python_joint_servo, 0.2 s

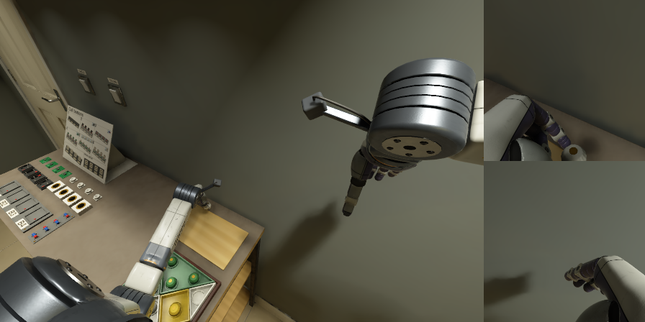R joints 115 20 -91 114 -101 93 -82, 469 4 467, 0 0 -100, 100 -9 0, 96, tips 15 -12 123, 21 106 124, 4 106 125, -13 107 122, -28 104 102. L joints 6 18 16 89 3 -62 43, 544 470 64, 21 -16 -96, -61 -79 0, 11, tips 15 -28 124, 15 -64 125, 6 -44 67, -10 -40 60, -21 -40 54. Torso joints 826. Base. Camera 124 44 750, 67 40 -62, 51 -86 0
right.servo_j([2.013, 0.347, -1.580, 1.989, -1.770, 1.628, -1.429])
right.gripper.move(0.096)
right.move_thumb(0.015, -0.012, 0.123)
right.move_index(0.021, 0.106, 0.124)
right.move_middle(0.004, 0.106, 0.125)
right.move_ring(-0.013, 0.107, 0.122)
right.move_little(-0.028, 0.104, 0.102)
left.servo_j([0.108, 0.312, 0.287, 1.561, 0.059, -1.090, 0.753])
left.gripper.move(0.011)
left.move_thumb(0.015, -0.028, 0.124)
left.move_index(0.015, -0.064, 0.125)
left.move_middle(0.006, -0.044, 0.067)
left.move_ring(-0.010, -0.040, 0.060)
left.move_little(-0.021, -0.040, 0.054)
torso.move(0.826)
base.move(0.000, 0.000, 0.000)

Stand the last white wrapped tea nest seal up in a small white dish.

left.servo_j([0.000, 0.444, 0.267, 1.618, 0.421, -1.033, 0.466])
left.gripper.move(0.000)
left.move_thumb(0.015, -0.033, 0.123)
left.move_index(0.016, -0.059, 0.124)
left.move_middle(0.006, -0.043, 0.065)
left.move_ring(-0.010, -0.041, 0.057)
left.move_little(-0.021, -0.040, 0.052)
